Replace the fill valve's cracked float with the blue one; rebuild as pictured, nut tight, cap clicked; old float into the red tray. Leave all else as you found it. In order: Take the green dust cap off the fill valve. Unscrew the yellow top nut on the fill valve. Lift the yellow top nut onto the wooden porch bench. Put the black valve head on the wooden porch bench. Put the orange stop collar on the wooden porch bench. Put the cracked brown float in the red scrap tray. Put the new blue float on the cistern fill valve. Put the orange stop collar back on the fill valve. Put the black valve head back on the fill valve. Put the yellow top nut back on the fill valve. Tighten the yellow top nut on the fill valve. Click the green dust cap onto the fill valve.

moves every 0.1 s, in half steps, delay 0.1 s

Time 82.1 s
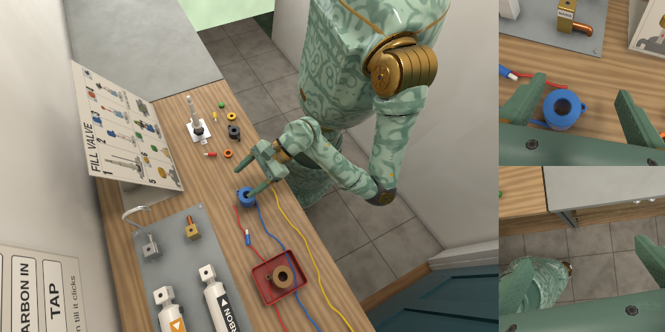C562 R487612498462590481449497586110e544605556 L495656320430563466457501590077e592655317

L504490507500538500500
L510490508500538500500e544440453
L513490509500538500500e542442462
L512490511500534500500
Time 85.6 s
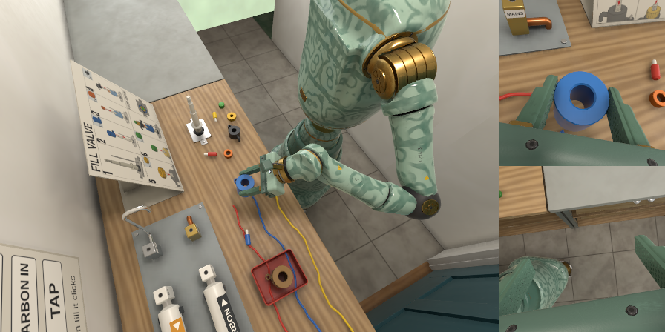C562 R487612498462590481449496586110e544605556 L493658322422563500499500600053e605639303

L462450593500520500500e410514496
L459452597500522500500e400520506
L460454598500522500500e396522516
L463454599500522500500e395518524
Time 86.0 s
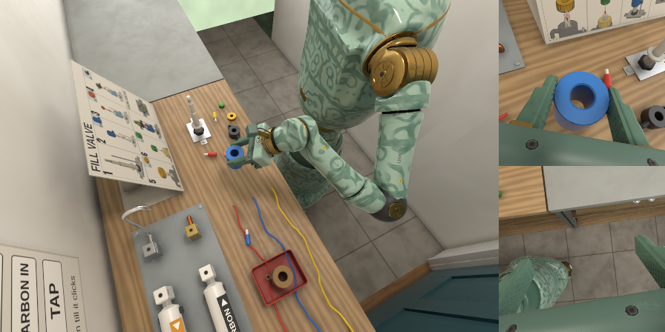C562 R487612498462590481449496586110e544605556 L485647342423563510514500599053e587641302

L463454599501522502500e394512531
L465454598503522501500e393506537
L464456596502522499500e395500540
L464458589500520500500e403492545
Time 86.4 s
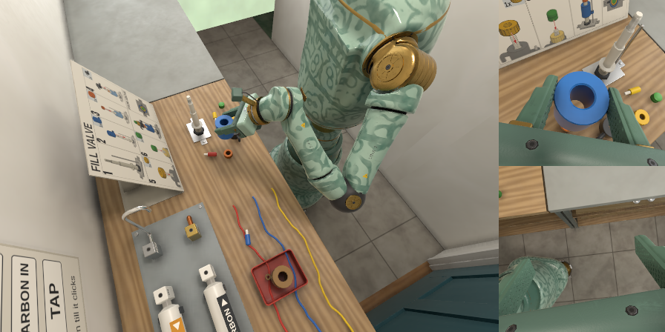C562 R487612498462590481449496586110e544605556 L477638363426563523529500596053e564644308

L473466569500514500500
L484476546501508502500
L495488522501504502500
hold
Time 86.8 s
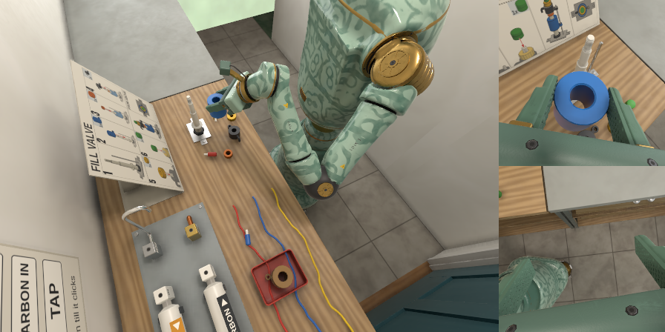C562 R487612498462590481449496586110e544605556 L472632376428563529538501593053e548642316

L500498500
hold
L496498500
L479486508
L457472518
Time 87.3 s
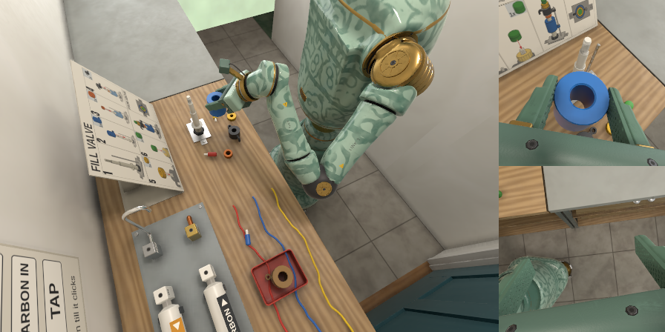C562 R487612498462590481449497586110e544605556 L471631377428563529538500593053e547642316

L434464527502502499500e435474539
L420464531e431472548
L419476532e440478552
L427498530
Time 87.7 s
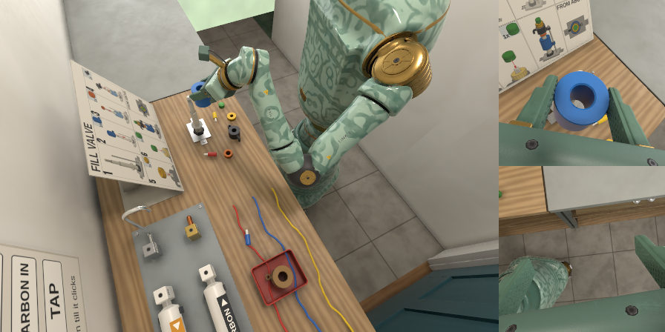C562 R487612498462590481449496586110e544605556 L458625382429563531539499592053e534637324

L455528519
L483548506
L499556498
L502552499
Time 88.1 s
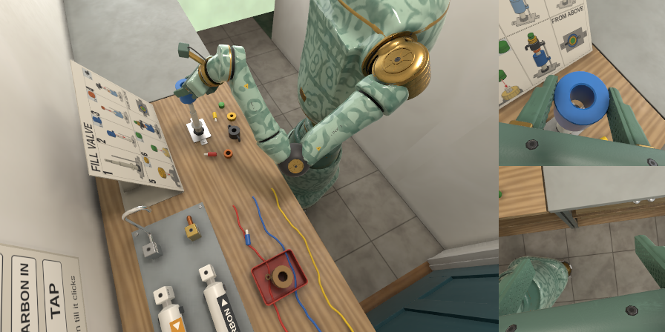C562 R487612498462590481449497586110e544605556 L448630386429563530539500592053e531637330

L500542500
L500534500
L501534497e516518506
L499538498
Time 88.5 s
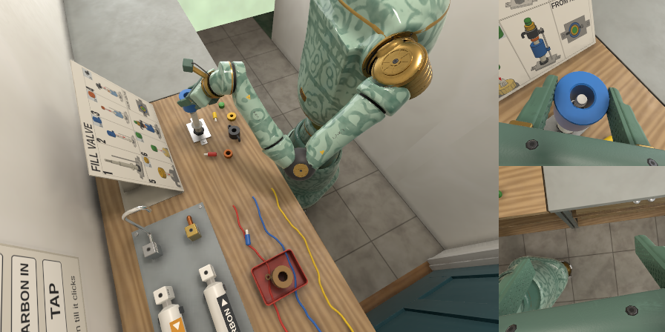C562 R487612498462590481449497586110e544605556 L448639386428563531539499592053e535642330

L500540500
L499542498
L499552498
L499562498
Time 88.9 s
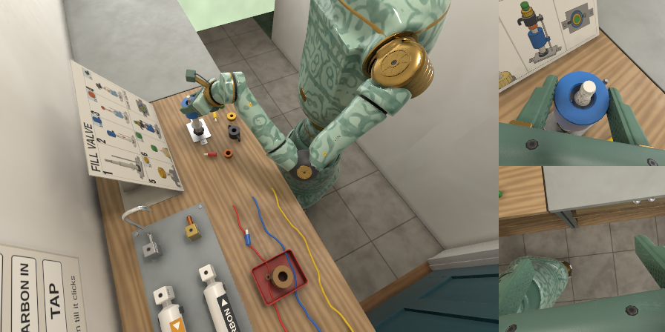C562 R488612498462590481449497586110e544605556 L448648386429563531539499592053e539646330

L499558498
L499544498
L499532498e513514509
L499522498
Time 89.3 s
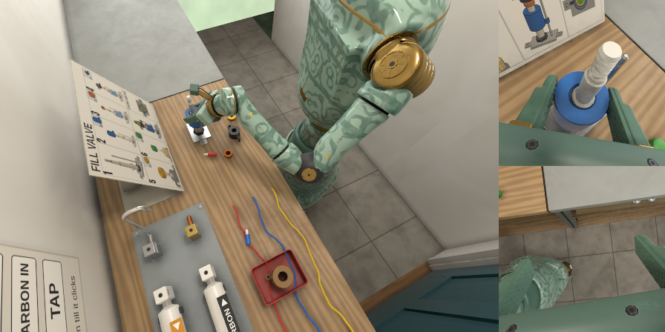C562 R488612498462590481449497586110e544605556 L448659386429563531539499592053e543649330

L499512498
hold
L499504498499498498500
hold
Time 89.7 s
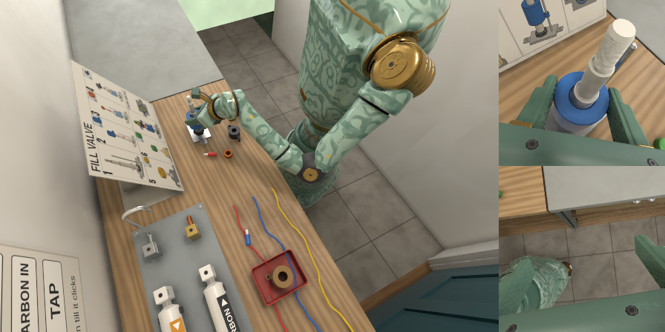C562 R488612498462590481449497586110e544605556 L448662386428562531539500592053e545651331

hold
L499502498
L499500498499498498523
hold
L499500498500500500500
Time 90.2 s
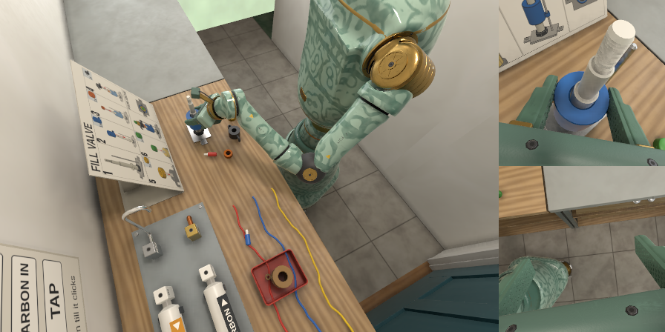C562 R487612498462590481449497586110e544605556 L448662386428563530538500592067e544651331

hold
L503494501
L514478496
L529464486
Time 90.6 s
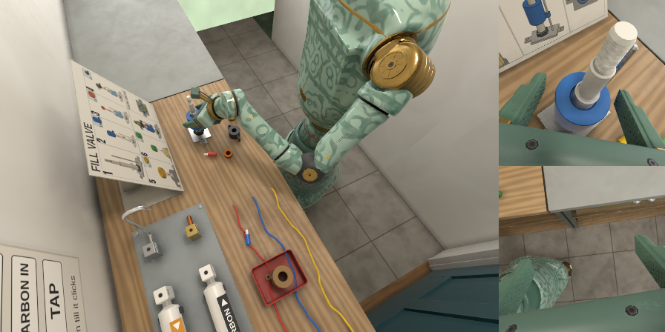C562 R487612498462590481449497586110e544605556 L449661386428563530539500592076e544651331

L553478469500494500500
L573502454500490500468
L582524446500486500500e587522462
L582538443500484500500e597522467
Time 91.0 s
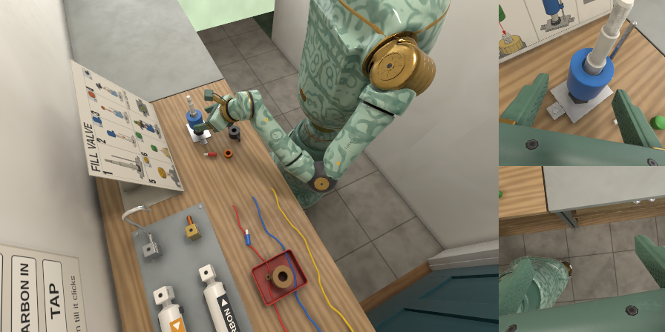C562 R487612498462590481449497586110e544605556 L460658379427563527534500594055e552651325

L581546442500482500500e603516468
L580546443500482500500e605506467
L579544445500484500500e602498471
L572538450500484500500
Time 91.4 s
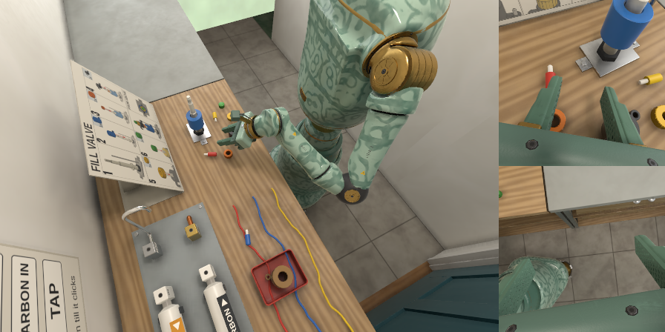C562 R487612498462590481449497586110e544605556 L477667366424562517522500598044e573655317

L552528462500488500500
L531518478
L512508490
L505502497
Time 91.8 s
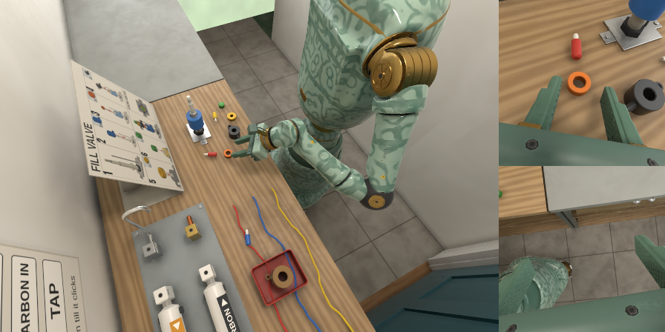C562 R487612498462590481449497586110e544605556 L487672359423562512516500599044e588652313

hold
L501500502500498500500
hold
hold
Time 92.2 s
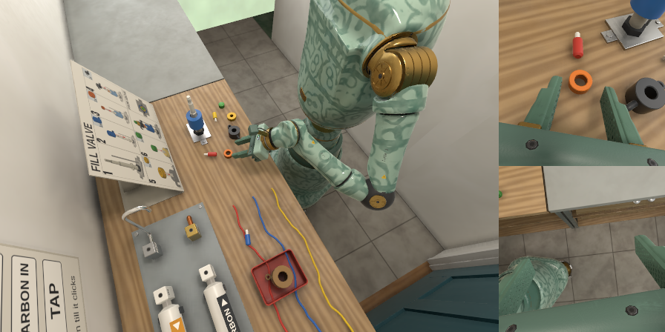C562 R487612498462590481449497586110e544605556 L487673359423562512515500599044e588652313

L482522502
L465542505499500498500
L461544506
L465530505
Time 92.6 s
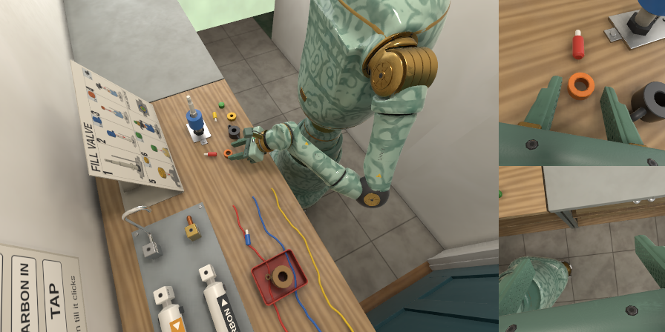C562 R487612498462590481449496586110e544605556 L483678360423563512515500599044e586654315

L481516503
hold
hold
L502500499500500500460
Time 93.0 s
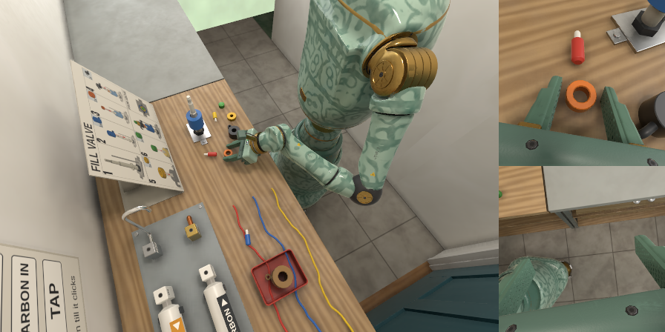C562 R487612498462590481449496586110e544605556 L479681361423563511515500599044e583656317

L500500500500500500460
L500500500500500500470
hold
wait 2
L498476501
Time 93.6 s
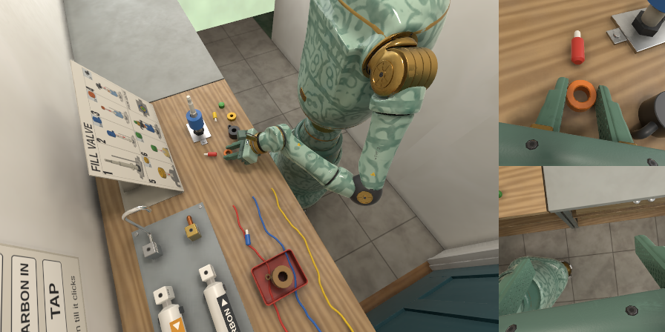C562 R487612498462590481449497586110e544605556 L479681361423563512515500599031e583656317

L496450505500502500500e484498501
L484428520500508500500
L475416535500512500500
L467410542500514500500
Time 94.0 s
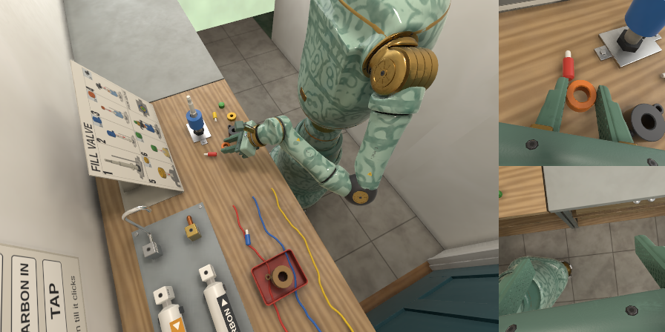C562 R488612498462590481449496586110e544605556 L477670364423563514518500598031e579655317

L467410545500516500500e415486511
L465410546500516500500e413482515
L466410543500516500500e411474516
L469416541500516500500e417468515
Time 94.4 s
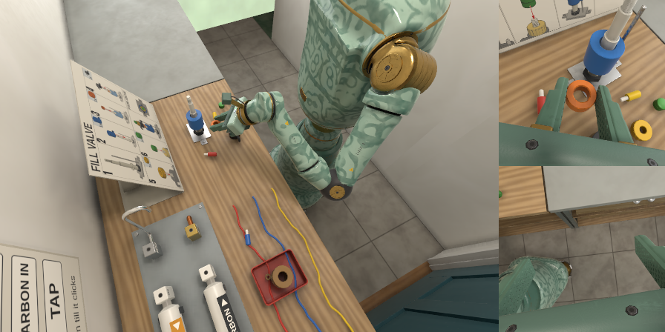C562 R487612498462590481449496586110e544605556 L469651373426563522529500596031e561652319

L475426535500514500500e428468513
L482448523501508502500
L490470514501504502500
hold
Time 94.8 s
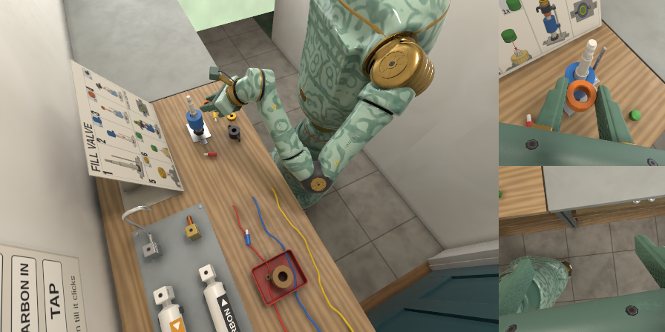C562 R487612498462590481449497586110e544605556 L464638379427563528537500593031e546646322

L501496502
hold
hold
L479480508
L456462516
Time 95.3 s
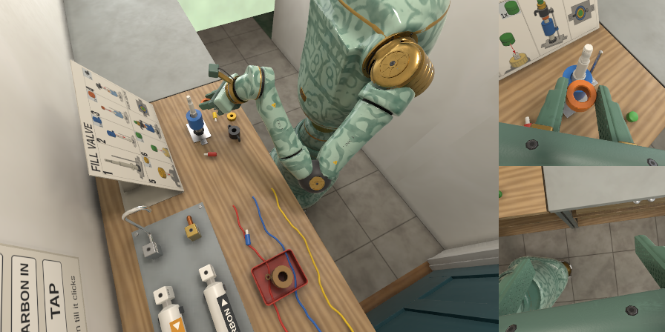C562 R487612498462590481449497586110e544605556 L464637380427562529537500593031e545645322

L438466525
L433484528
L453514520e480502532
L481540507e509522518
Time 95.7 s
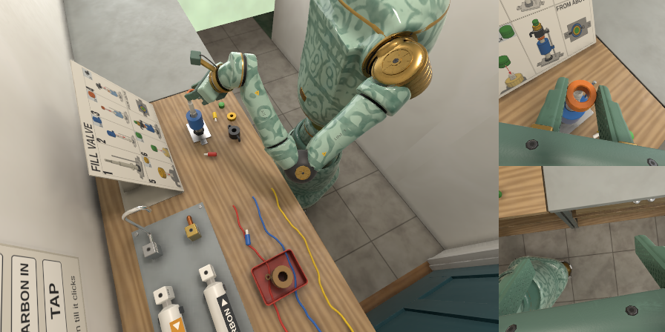C562 R487612498462590481449496586110e544605556 L452631385428563529537500593031e534640328

L497548499e523526507
L502542499e522520501
L500538500e519518500
L500540500e517518501
